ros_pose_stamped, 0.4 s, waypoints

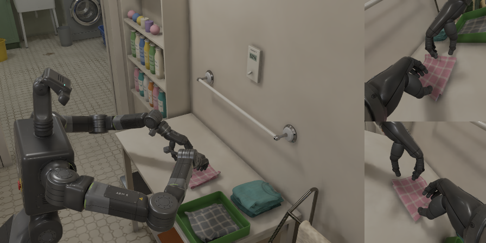R 610 -69 814, 3 22 -97, 81 57 16, 37, tips 15 21 125, 21 73 125, 4 73 126, -13 74 122, -27 75 110. L 608 40 814, 4 -22 -97, -80 58 -16, 38, tips 15 -21 124, 21 -74 125, 4 -74 125, -13 -74 122, -28 -76 109. Base. Camera 1 -1249 1841, 37 78 -50, 90 -44 -2
right_pose: {position: {x: 0.6098, y: -0.0695, z: 0.8137}, orientation: {x: -0.453, y: -0.884, z: -0.107, w: 0.036}}
right_gripper: {position: 0.0370}
right_thumb: {thumb_x: 0.0148, thumb_y: 0.0207, thumb_z: 0.1246}
right_index: {index_x: 0.0211, index_y: 0.0727, index_z: 0.1253}
right_middle: {middle_x: 0.0039, middle_y: 0.0727, middle_z: 0.1257}
right_ring: {ring_x: -0.0130, ring_y: 0.0735, ring_z: 0.1220}
right_little: {little_x: -0.0272, little_y: 0.0752, little_z: 0.1095}
left_pose: {position: {x: 0.6076, y: 0.0400, z: 0.8140}, orientation: {x: 0.447, y: -0.888, z: 0.108, w: 0.034}}
left_gripper: {position: 0.0377}
left_thumb: {thumb_x: 0.0147, thumb_y: -0.0208, thumb_z: 0.1241}
left_index: {index_x: 0.0213, index_y: -0.0736, index_z: 0.1255}
left_middle: {middle_x: 0.0040, middle_y: -0.0735, middle_z: 0.1255}
left_ring: {ring_x: -0.0126, ring_y: -0.0738, ring_z: 0.1218}
left_little: {little_x: -0.0277, little_y: -0.0761, little_z: 0.1094}
base: {forward: 0.0000, left: 0.0000, turn_left: 0.000}

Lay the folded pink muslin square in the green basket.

right_pose: {position: {x: 0.5856, y: -0.0650, z: 0.7938}, orientation: {x: -0.438, y: -0.896, z: -0.070, w: 0.004}}
right_gripper: {position: 0.0414}
right_thumb: {thumb_x: 0.0149, thumb_y: 0.0192, thumb_z: 0.1246}
right_index: {index_x: 0.0211, index_y: 0.0751, index_z: 0.1253}
right_middle: {middle_x: 0.0039, middle_y: 0.0751, middle_z: 0.1257}
right_ring: {ring_x: -0.0130, ring_y: 0.0759, ring_z: 0.1220}
right_little: {little_x: -0.0273, little_y: 0.0776, little_z: 0.1095}
left_pose: {position: {x: 0.5822, y: 0.0359, z: 0.7934}, orientation: {x: 0.432, y: -0.899, z: 0.072, w: 0.004}}
left_gripper: {position: 0.0418}
left_thumb: {thumb_x: 0.0147, thumb_y: -0.0188, thumb_z: 0.1241}
left_index: {index_x: 0.0213, index_y: -0.0752, index_z: 0.1255}
left_middle: {middle_x: 0.0040, middle_y: -0.0754, middle_z: 0.1255}
left_ring: {ring_x: -0.0126, ring_y: -0.0755, ring_z: 0.1218}
left_little: {little_x: -0.0276, little_y: -0.0772, little_z: 0.1094}
base: {forward: 0.0000, left: 0.0001, turn_left: 0.000}
